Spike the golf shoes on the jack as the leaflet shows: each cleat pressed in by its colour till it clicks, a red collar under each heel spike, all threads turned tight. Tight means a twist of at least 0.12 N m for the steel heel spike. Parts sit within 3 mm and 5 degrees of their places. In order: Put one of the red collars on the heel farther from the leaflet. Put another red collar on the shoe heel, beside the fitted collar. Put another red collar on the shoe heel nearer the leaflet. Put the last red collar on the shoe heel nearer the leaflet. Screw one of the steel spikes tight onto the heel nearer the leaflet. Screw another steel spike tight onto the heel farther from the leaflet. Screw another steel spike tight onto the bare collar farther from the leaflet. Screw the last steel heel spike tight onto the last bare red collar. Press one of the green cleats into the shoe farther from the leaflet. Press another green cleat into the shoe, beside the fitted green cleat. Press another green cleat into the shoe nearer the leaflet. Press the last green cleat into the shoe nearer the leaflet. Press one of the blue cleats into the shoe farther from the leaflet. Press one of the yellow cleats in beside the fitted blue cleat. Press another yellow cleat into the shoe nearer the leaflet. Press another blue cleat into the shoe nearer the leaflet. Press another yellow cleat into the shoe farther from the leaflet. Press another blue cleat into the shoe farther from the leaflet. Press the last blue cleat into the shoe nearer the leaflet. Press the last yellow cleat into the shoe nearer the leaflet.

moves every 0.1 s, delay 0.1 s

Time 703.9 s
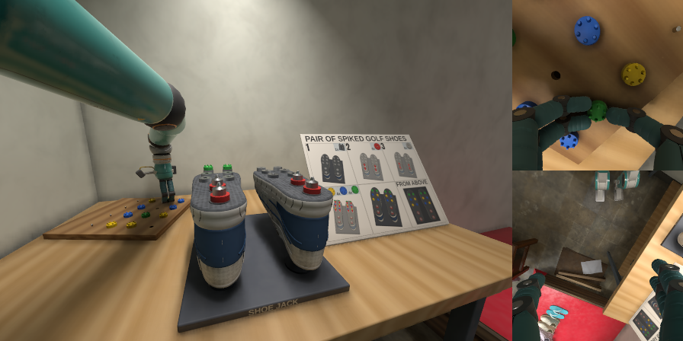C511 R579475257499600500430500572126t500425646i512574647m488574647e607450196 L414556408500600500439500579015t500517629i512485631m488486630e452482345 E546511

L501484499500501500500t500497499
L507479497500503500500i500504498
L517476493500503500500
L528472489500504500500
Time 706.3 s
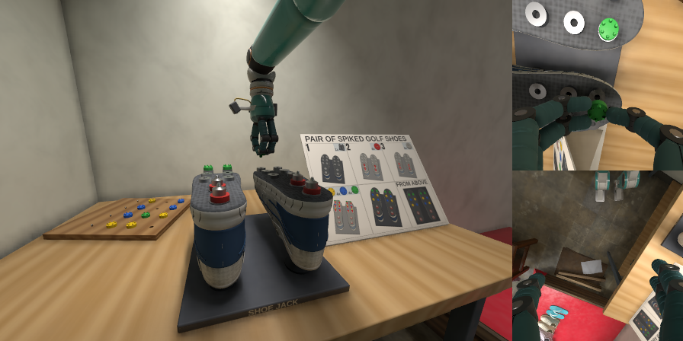C511 R579475257499600500430500572126t500425646i512574647m488574647e607450196 L502509370500600500466500594015t500518630i512486631m488486631e520450297 E546511

hold
L501508500
L501516500
L500516500
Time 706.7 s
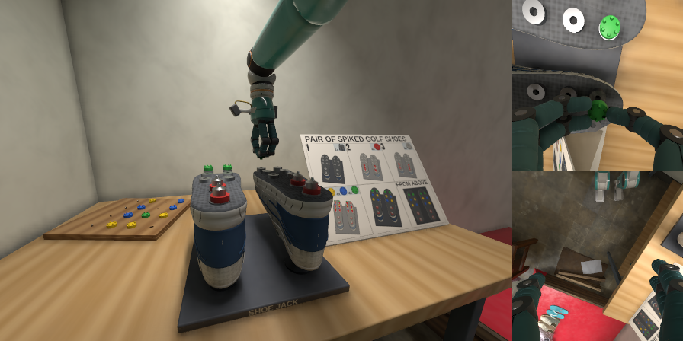C511 R579475257499600500430500572126t500425646i512574647m488574647e607450196 L502512370500600500466500594015t500518630i512486631m488486631e520451297 E546511

L500511500
L500507500
L500505500
L500504500
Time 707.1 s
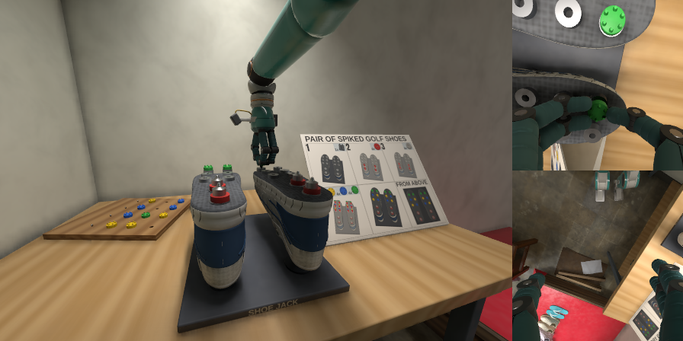C511 R579475257499600500430500572126t500425646i512574647m488574647e607450196 L502516370500600500466500594015t500518630i512486631m488486631e521454297 E546511

L500504500
hold
hold
L500500500
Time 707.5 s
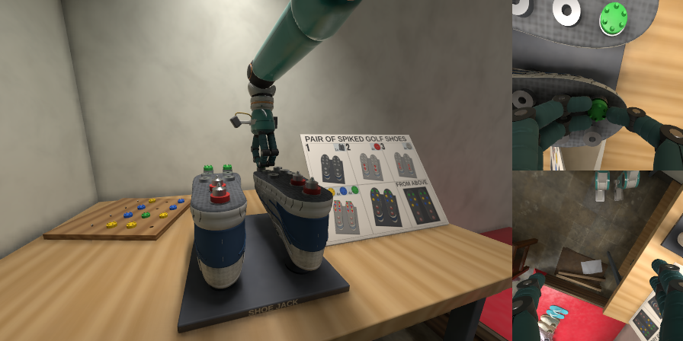C511 R579475257499600500430500572126t500425646i512574647m488574647e607450196 L502517370500600500466500594015t500518630i512486631m488486631e521455297 E546511

hold
Lt500495497i500505497m500505497
L500503500t500489494i500509495m500509495
L500506500t500483490i500514492m500514492
L500507500t500483490i500515492m500515492
L500510500t500482490
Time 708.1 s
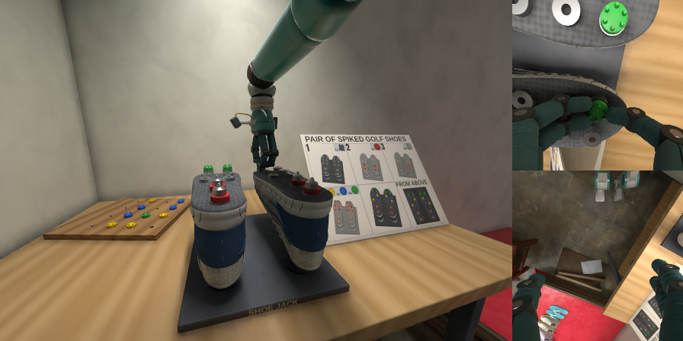C511 R579475257499600500430500572126t500425646i512574647m488574647e607450196 L502518370500600501466500594014t500517629i512486630m488487630e521455298 E546511

L500511500
L500512500
Lt500482489i500516492
hold
L500508500
L500505500
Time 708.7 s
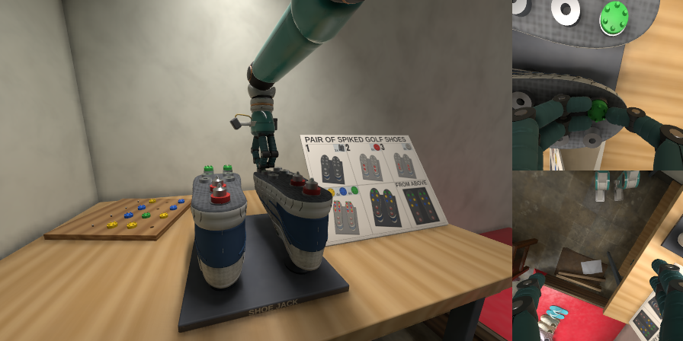C511 R580476257499600500430500572126t500425646i512574647m488574647e607450197 L502518371500600501466499594014t500517629i512486630m488486630e521456298 E546511

L500501500
L500497500
L500497500
hold
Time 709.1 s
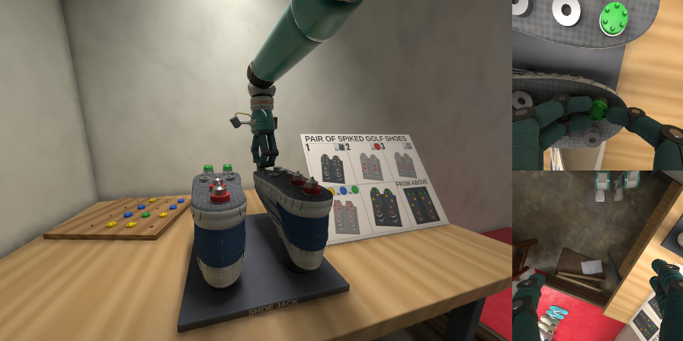C511 R580475257499600500430500572126t500425646i512574647m488574647e607450196 L502517370500600500466500594014t500517630i512486631m488487631e521455297 E546511

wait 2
Lt500486491i500512493m500512493
Lt500495497i500504498m500504498
Lt500501500i500499500m500499500
L500498500t500503500i500498500m500498500
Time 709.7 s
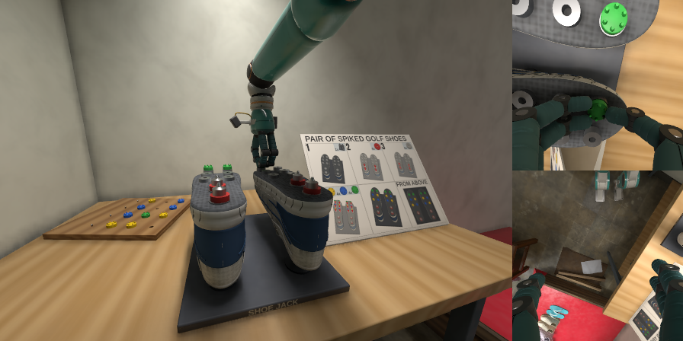C511 R579475257499600500430500572126t500425646i512574647m488574647e607450196 L502517370500600500466500594014t500517630i512486632m488487632e521455297 E546511

Lt500504500i500496500m500496500
Lt500505500i500495500m500494500
Lt500504499i500494499m500493499
Lt500502500
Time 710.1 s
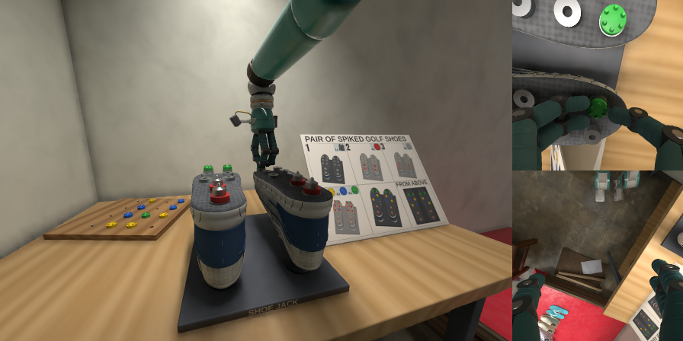C511 R579475257499600500430500572126t500425646i512574647m488574647e607450196 L502517370500600500466500594021t500521630i512482632m488483632e521455297 E546511

Lt500501500
Lm500499500
L500500500
L500498500
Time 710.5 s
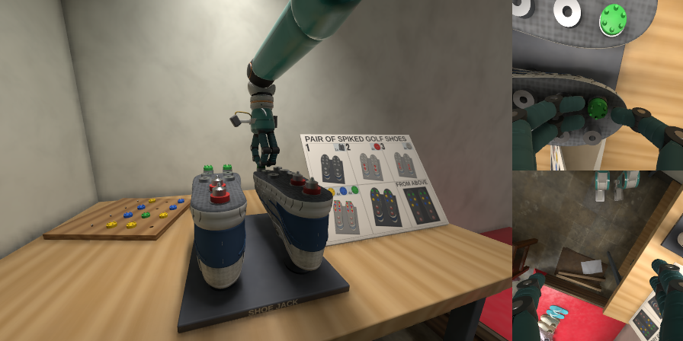C511 R579475257499600500430500572126t500425646i512574647m488574647e607450196 L502517370500600500466500594028t500523630i512478631m488478631e521455297 E546511

L500494500
L500487500500499500500
L498482500500497500500
L488479501500495500500
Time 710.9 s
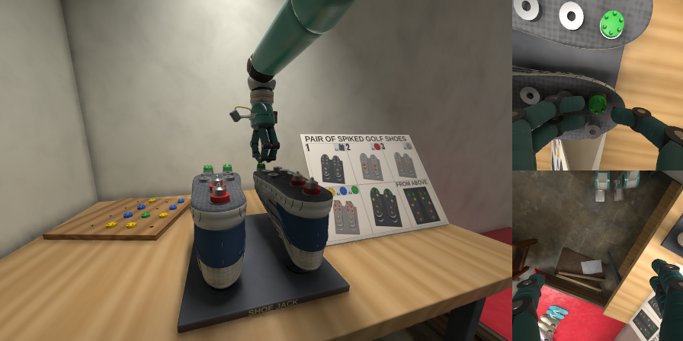C511 R579475257499600500430500572126t500425646i512574647m488574647e607450196 L502513370500600500465500594028t500523630i512478631m488478631e521453297 E546511

L475481502500494500500
L459487504500494500500e490487514
L446494506500494500500e486489521
L441498506500494500500e483492525
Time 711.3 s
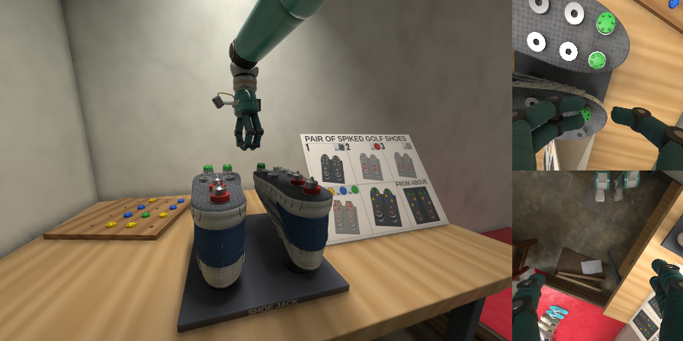C511 R580475257499600500430500572126t500425646i512574647m488574647e607450196 L488506371500600500457500590028t500523630i512478631m488478631e518448301 E546511

L440499505500494501500
L440500505500494501500
L440501506500494500500
L440503506500494500500
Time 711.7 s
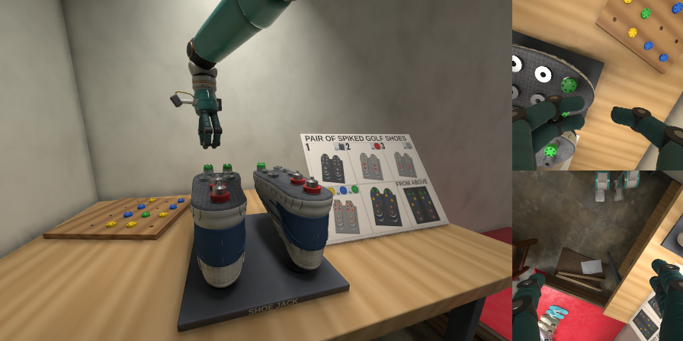C511 R579475257499600500430500572126t500425646i512574647m488574647e607450196 L462505374500600500449500586028t500523630i512478631m488478631e509445312 E546511

L442508505500494501500
L449522504500494501500
L456536504500494500500
L462545504500494500500
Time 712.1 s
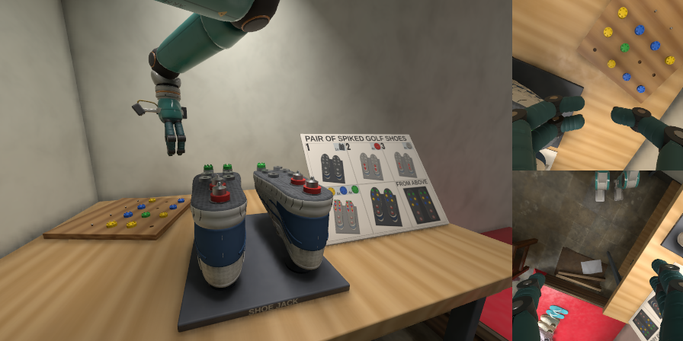C511 R579475257499600500430500572126t500425646i512574647m488574647e607450196 L438512375500600500441500581028t500523630i512478631m488478631e496446326 E546511

L466549503501493500500
L468551502501493501500e477526518
L469550502500494501500
L474543502500494500500
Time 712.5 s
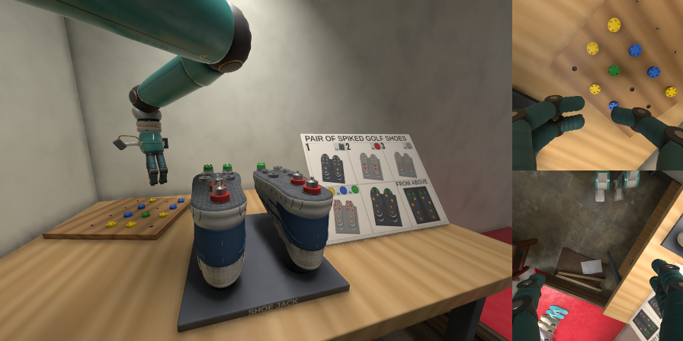C511 R579475257499600500430500572126t500425646i512574647m488574647e607450196 L423534377500600500433500574028t500523630i512478631m488478631e485458335 E546511

L479535502501494500500
L485525501501495500500
L490516500500496500500
L496508501
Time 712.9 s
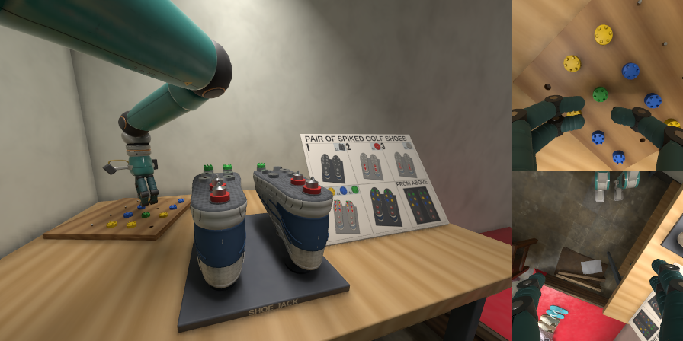C511 R579475257499600500430500572126t500425646i512574647m488574647e607450196 L414548377500600500427500569028t500523630i512478631m488478631e476468340 E546511

hold
L500500500
hold
L500501500
L500508499
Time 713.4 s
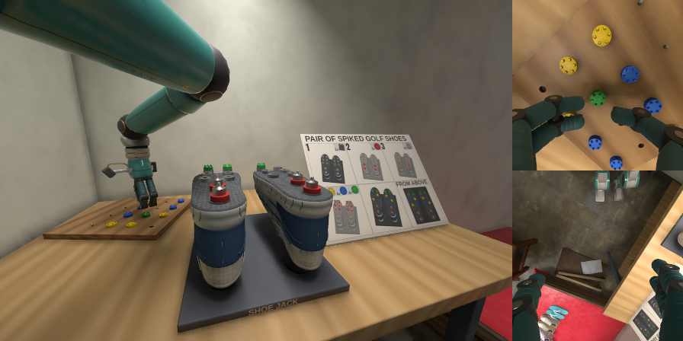C511 R580475257499600500430500572126t500425646i512574647m488574647e607450196 L414549377500600500427500568028t500523630i512478631m488478631e475469341 E546511

L500516499
L500516500
L500513500
L500509499
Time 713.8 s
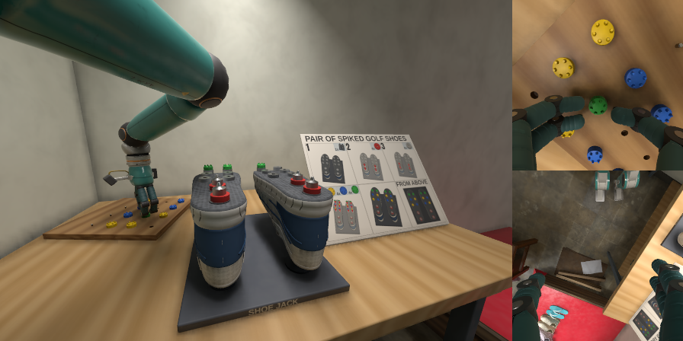C511 R579475257499600500430500572126t500425646i512574647m488574647e607450196 L414555377500600500427500568028t500523630i512478631m488478631e475472341 E546511

L500506500
hold
L500501500
hold
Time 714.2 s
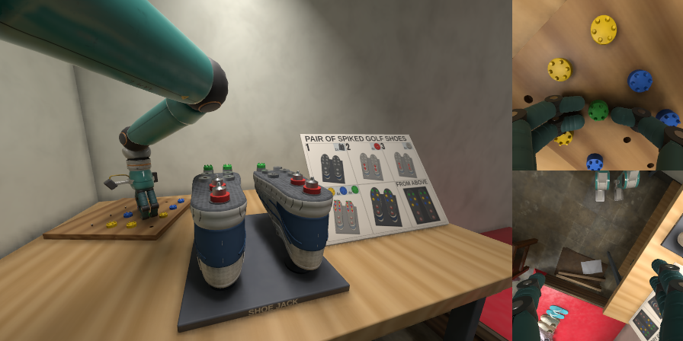C511 R579475257499600500430500572126t500425646i512574647m488574647e607450196 L414557377500600500427500568028t500523630i512478631m488478631e474474341 E546511

hold
Lt500494500i500505500m500505500
hold
Li500505500m500505500
Lt500497500i500505500m500505500
Lt500503500i500505500m500505500
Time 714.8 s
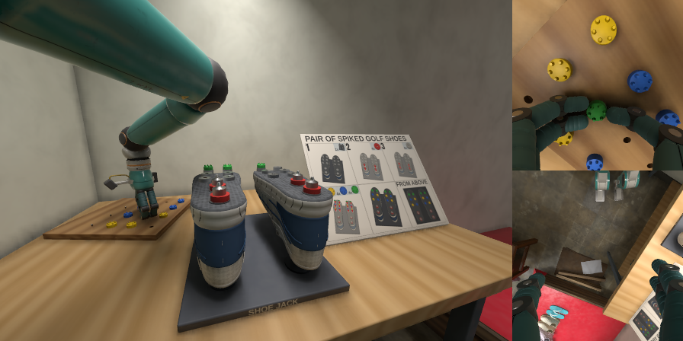C511 R579475257499600500430500572126t500425646i512574647m488574647e607450196 L413557377500600500427500568018t500518630i512483631m488483631e474474341 E546511

Li500505500m500505500
Lt500500499i500501499m500500499
Lt500496498i500500499m500500499
Lt500494498i500501499m500501499
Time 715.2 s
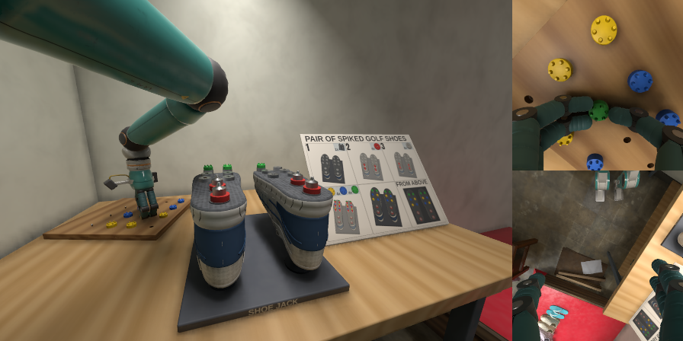C511 R579475257499600500430500572126t500425646i512574647m488574647e607450196 L414557377500600500427500568016t500520630i512487631m488486630e474474341 E546511

Lm500502499
L500498500i500503499m500504499
L500494500
L500488500i500504498m500505498
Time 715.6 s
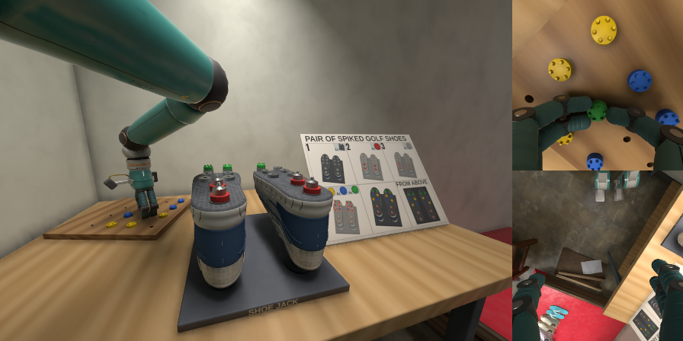C511 R579475257499600500430500572126t500425646i512574647m488574647e607450196 L414556377500600500427500568015t500518629i512486631m488486631e474473341 E546511

L501482500500502500500
L506476500500504500500
L513470500500505500500
L520462499500505501500
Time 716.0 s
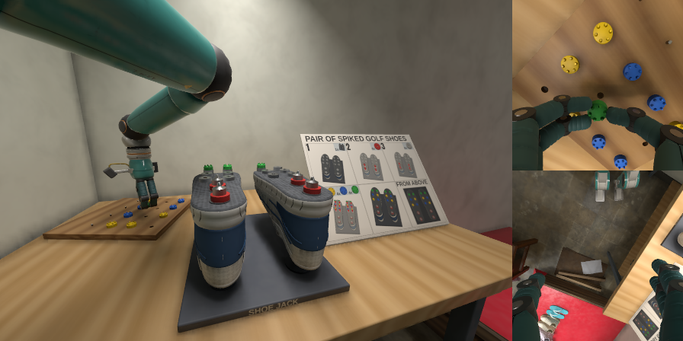C511 R579475257499600500430500572126t500425646i512574647m488574647e607450196 L415548377500600500429500571015t500518629i512486631m488486631e476469340 E546511

L527454499500506500500
L531448499500506500500
L532447498499506500500
L533448498499505500500
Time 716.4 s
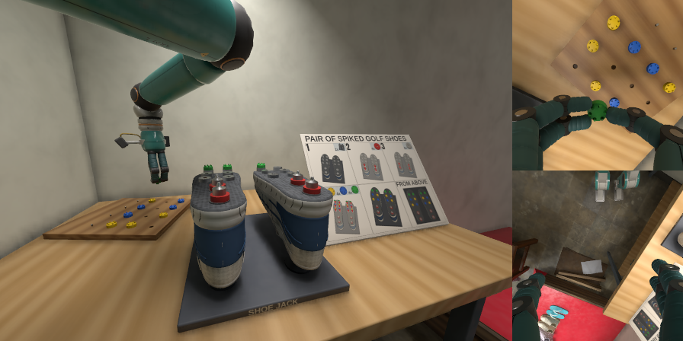C511 R579475257499600500430500572126t500425646i512574647m488574647e607450196 L429524377500600500437500577015t500518629i512486631m488486631e489454332 E546511

L535450499500505500500
L542458498500506500500
L551471498499506500500
L557482498499506500500
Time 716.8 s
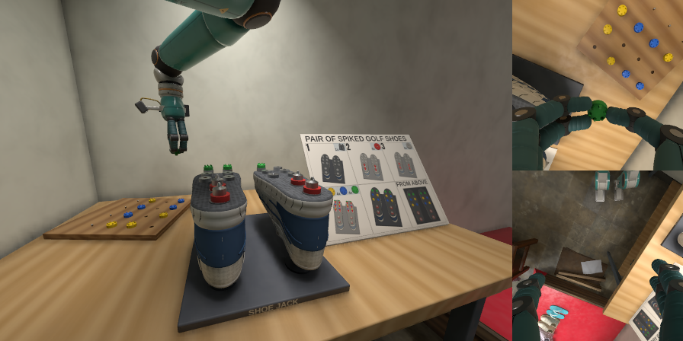C511 R579475257499600500430500572126t500425646i512574647m488574647e607450196 L445507376500600501443499582015t500518629i512486631m488486631e497446325 E546511

L560489497500506500500
L561492497500505500500e524498472
L562494497499505499500
L562494497499506499500
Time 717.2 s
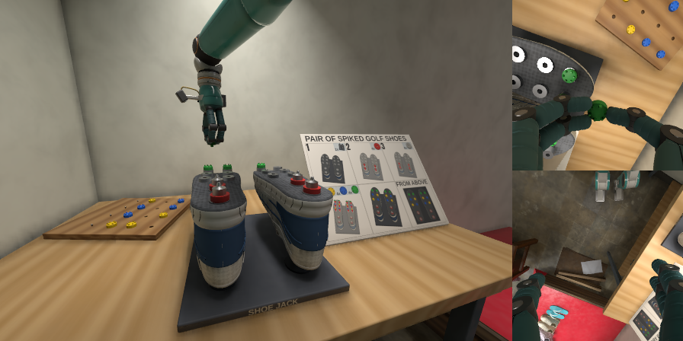C511 R579475257499600500430500572126t500425646i512574647m488574647e607450196 L471502375499600500450499586015t500518629i512486631m488486631e509445312 E546511

L561494497500506500500
L561495497500506500500
L561496497500506499500
L553504498500505499500t500497500m500505497
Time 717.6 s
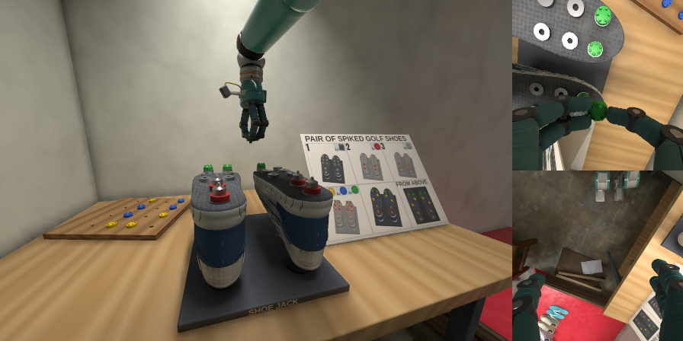C511 R579475257499600500430500572126t500425646i512574647m488574647e607450196 L498500374499600500458500591014t500518629i512486631m488486631e516446302 E546511

L538517499500505499500
L522524499500505499500
L511521499500504499500
L504513500500503500500
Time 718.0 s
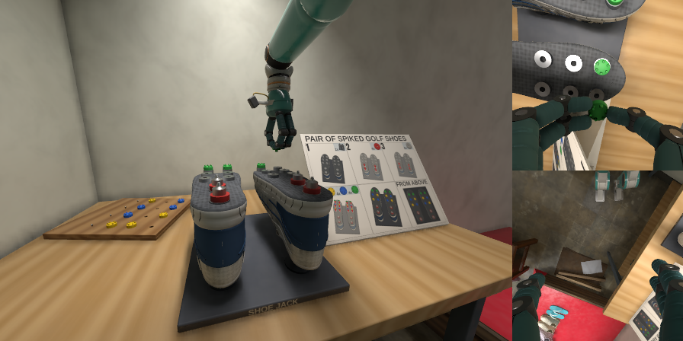C511 R579475257499600500430500572126t500425646i512574647m488574647e607450196 L513506373500600500465500594015t500518630i512486631m488486631e520451298 E546511

L501506500
L500502500
hold
hold
L500508500
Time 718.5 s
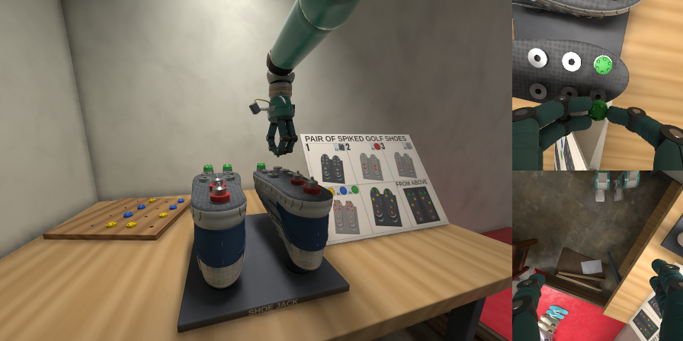C511 R579475257499600500430500572126t500425646i512574647m488574647e607450196 L514509373500600500466500594015t500518630i512486631m488486631e520453298 E546511

L500515500
L500515500
L500511500e500500500
L500507500
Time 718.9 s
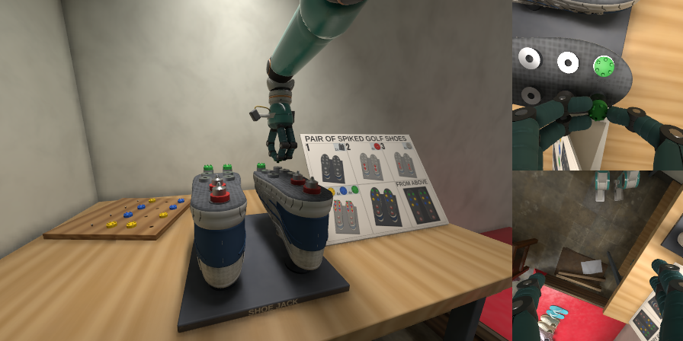C511 R580475257499600500430500572126t500425646i512574647m488574647e607450196 L514514373499600500467500594015t500518630i512486631m488486631e521455298 E546511

L500505500
L500505500
L500503500
L500501500
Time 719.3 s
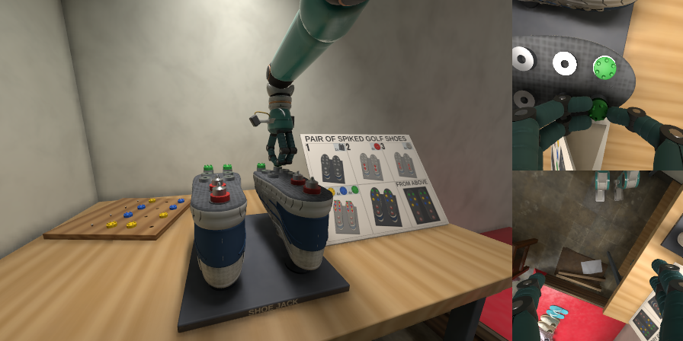C511 R580475257499600500430500572126t500425646i512574647m488574647e607450196 L514517373499600500466500594015t500518630i512486631m488486631e521456298 E546511

hold
hold
L500503500t500492496i500506498m500508495
L500506500t500486492i500511495m500513492
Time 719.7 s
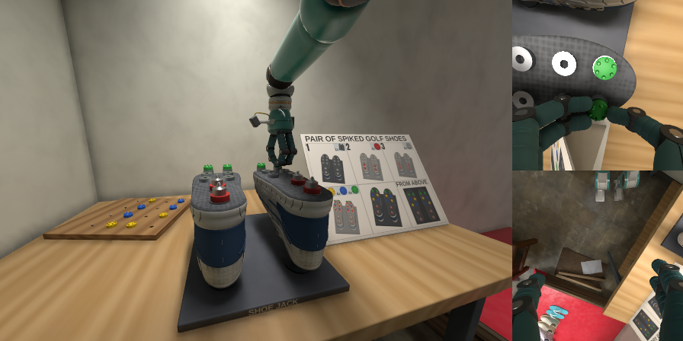C511 R579475257499600500430500572126t500425646i512574647m488574647e607450196 L514517373500600500466500594015t500518630i512486631m488486631e521456298 E546511

L500508500t500482489i500514493m500516490
L500510500
L500511500
L500512500t500482488i500515492m500515492
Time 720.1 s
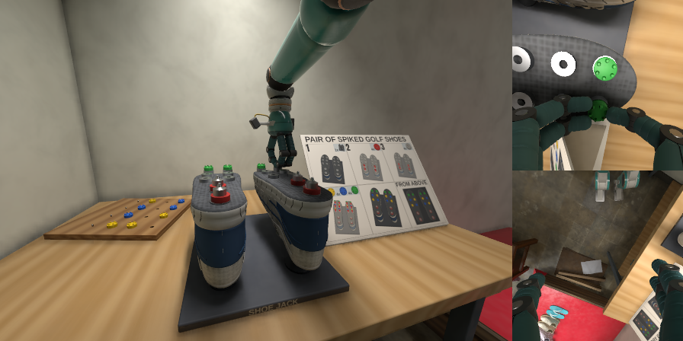C511 R580475257499600500430500572126t500425646i512574647m488574647e607450197 L514518373500600501467499594014t500518630i512486630m488486630e521456299 E546511

hold
L500511500499500500500
L500508500
L500504500
L500500501
L500497500
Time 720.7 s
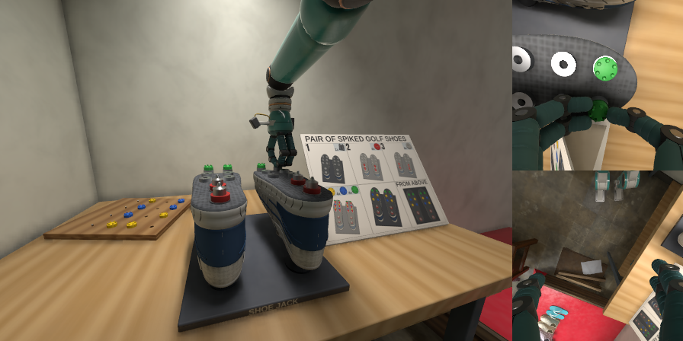C511 R580475257499600500430500572126t500425646i512574647m488574647e607450196 L514517373500600500467500594014t500518629i512486630m488486630e521456298 E546511

L500497500
L500497500
hold
hold
Lt500486491i500512493m500512493
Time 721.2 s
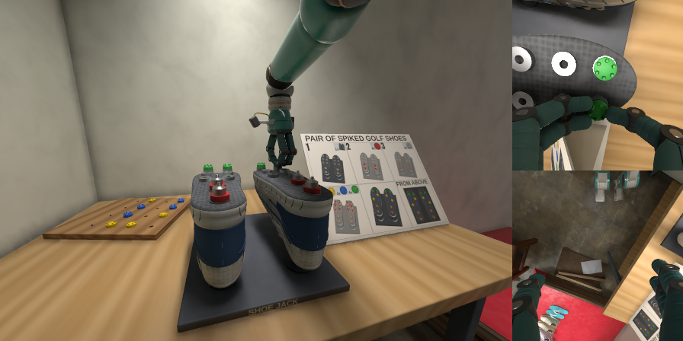C511 R579475257499600500430500572126t500425646i512574647m488574647e607450196 L514517373500600500467500594014t500517630i512486631m488486631e521456298 E546511

Lt500495497i500504498m500504498
Lt500501500i500499500m500499500
Lt500503500i500498500m500498500
Lt500504500i500496499m500496499
Lt500505500i500494500m500494500
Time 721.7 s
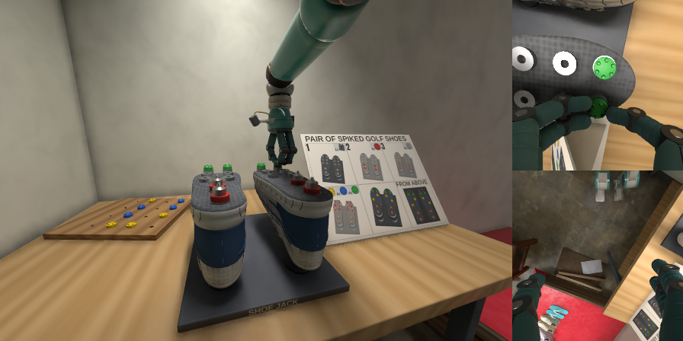C511 R579475257499600500430500572126t500425646i512574647m488574647e607450196 L514516373500600500467500594016t500519630i512485631m488485631e521455298 E546511

Lt500504500i500493500m500494500
L500501500i500495500
Lt500501500
hold
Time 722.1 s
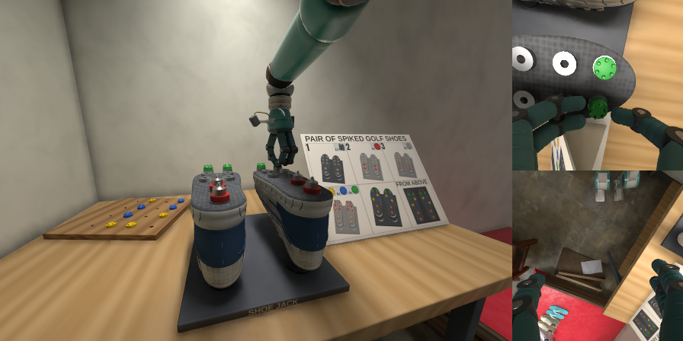C511 R579475257499600500430500572126t500425646i512574647m488574647e607450196 L514516373500600500467500594027t500523630i512479631m488479631e521456298 E546511

L500500500
L500498500t500499500
L500494500
L500486500500498500500
L498479501500496500500
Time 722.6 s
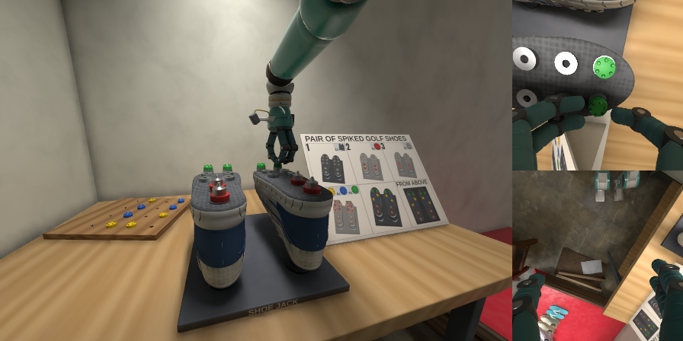C511 R579475257499600500430500572126t500425646i512574647m488574647e607450196 L514515373500600500466500594027t500523630i512478631m488479631e521455298 E546511

L494472501500495500500
L486469503500494500500
L467477508500493500500
L448489512500493500500
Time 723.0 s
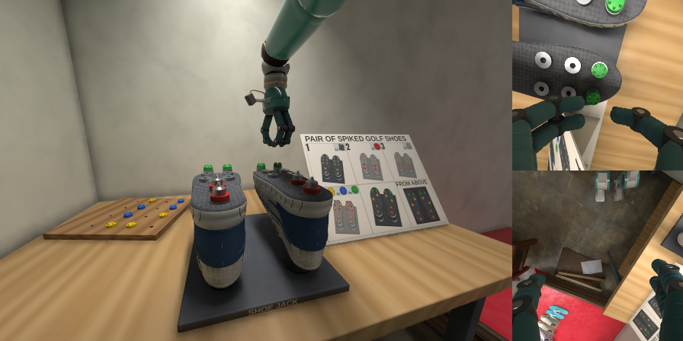C511 R579475257499600500430500572126t500425646i512574647m488574647e607450196 L506502375500600500457500590027t500522630i512478631m488479631e518448301 E546511

L440499514500494500500
L439504515500494500500
L439506514500493500500
L438506514500493500500
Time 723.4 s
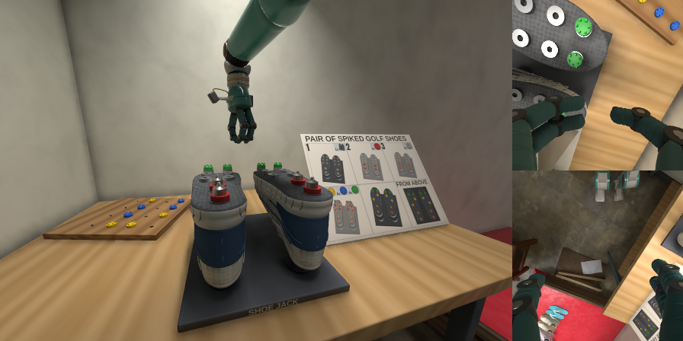C511 R579475257499600500430500572126t500425646i512574647m488574647e607450196 L483502380500600500450500586027t500522630i512478631m488479631e512447309 E546511

L438506514500493501500e472498531
L439509514500493501500
L445521513500494500500
L452533511500494500500
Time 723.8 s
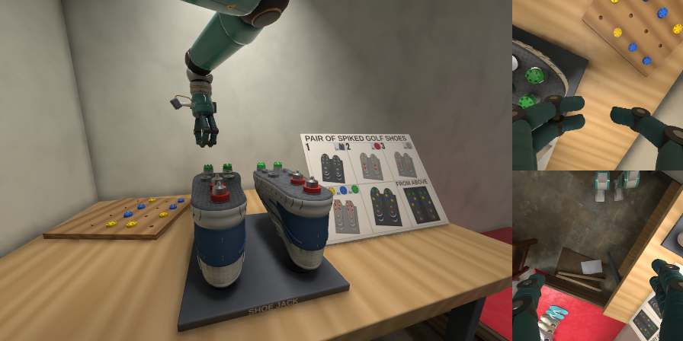C511 R580475257499600500430500572126t500425646i512574647m488574647e607450196 L456506386500600500441500580027t500522630i512478631m488479631e500446322 E546511

L460545509500493500500
L467552508501493501500
L470555507501493501500
L472554506501493500500
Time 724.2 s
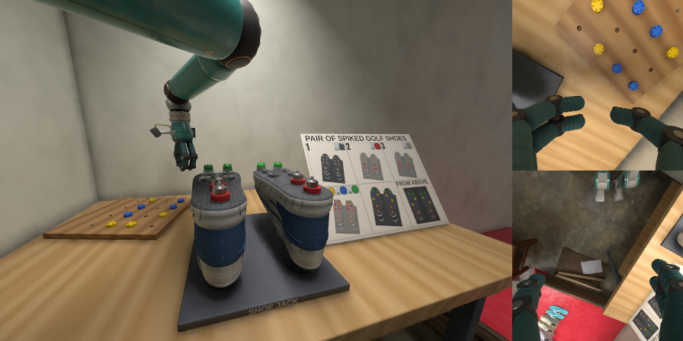C511 R579475257499600500430500572126t500425646i512574647m488574647e607450196 L439526390500600500433500574027t500522630i512478631m488479631e489457333 E546511

L476547505500493500500
L481538504500494500500
L487527503501495500500
L491518502501496500500
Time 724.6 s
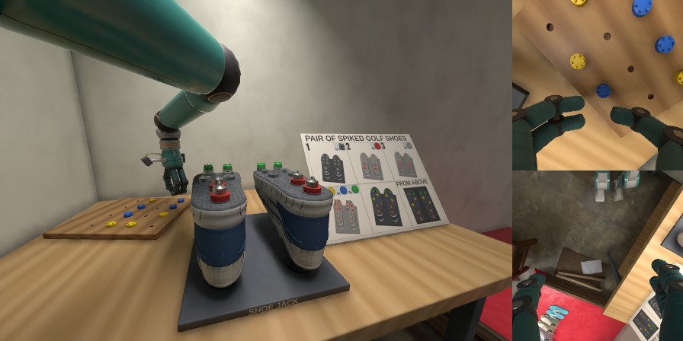C511 R579475257499600500430500572126t500425646i512574647m488574647e607450196 L429545392500600499426500567027t500522630i512478631m488479631e480470339 E546511

L496509500500497500500
L499503500
hold
hold
L500508500
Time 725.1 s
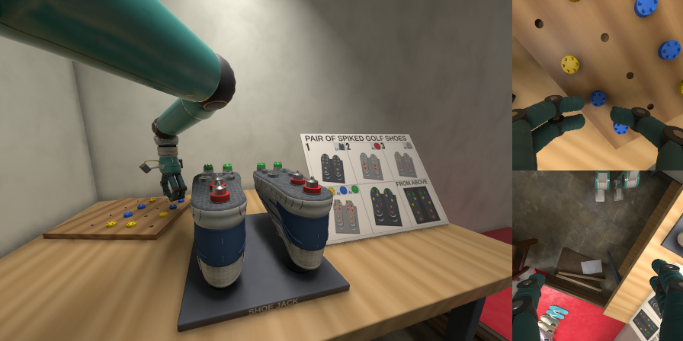C511 R580475257499600500430500572126t500425646i512574647m488574647e607450196 L428549392500600500423500564027t500522630i512478631m488479631e478473340 E546511

L500516500
L500517500
L500512500
L500509500
